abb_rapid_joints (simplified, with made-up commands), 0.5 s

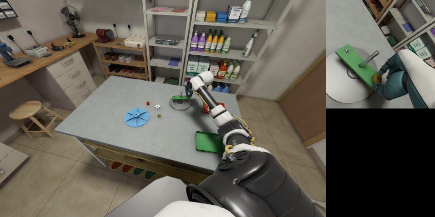R joints 22 48 83 39 -69 11, 513 -559 920, 0 0 -100, 96 -28 0, 6, tips 14 31 124, 15 62 125, 7 43 71, -10 41 64, -21 39 57. Torso joints 358. Base. Head -33 45. Camera 74 -52 1460, 57 -38 -73, -54 -84 1
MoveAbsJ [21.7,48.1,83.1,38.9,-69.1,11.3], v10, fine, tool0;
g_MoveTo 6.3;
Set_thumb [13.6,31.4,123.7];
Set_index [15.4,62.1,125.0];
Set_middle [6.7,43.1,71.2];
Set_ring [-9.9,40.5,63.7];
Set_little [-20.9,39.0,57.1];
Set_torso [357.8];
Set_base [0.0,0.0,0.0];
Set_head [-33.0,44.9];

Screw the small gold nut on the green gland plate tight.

MoveAbsJ [34.6,29.5,71.8,-8.3,-90.5,62.4], v400, fine, tool0;
g_MoveTo 0.0;
Set_thumb [20.4,56.3,113.9];
Set_index [19.7,37.1,115.1];
Set_middle [6.6,43.3,66.5];
Set_ring [-9.8,40.5,59.0];
Set_little [-20.7,39.8,53.1];
Set_base [-0.1,0.1,0.0];
